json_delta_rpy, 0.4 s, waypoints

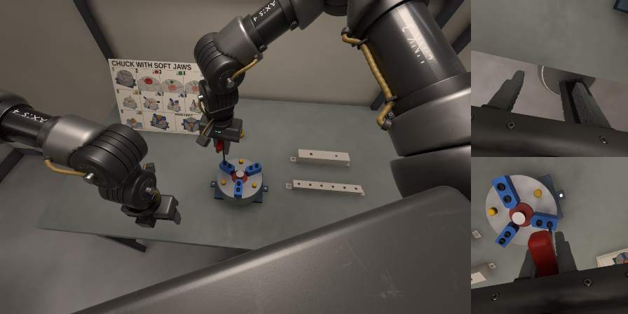R 476 -90 1025, -1 1 -100, 50 87 1, 17. L 332 121 973, 0 0 -100, -38 -92 0, 69. Base. Head -17 56. Camera 119 -21 1511, 54 -17 -82, -30 -96 0

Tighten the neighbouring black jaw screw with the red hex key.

{"right": {"position": {"x": 1.1, "y": 1.4, "z": -6.6}, "rotation": {"roll": 0.0, "pitch": -0.1, "yaw": -17.2}, "grip": 0.00}, "base": {"forward": 0.1, "left": 0.0, "turn_left": 0.0}}
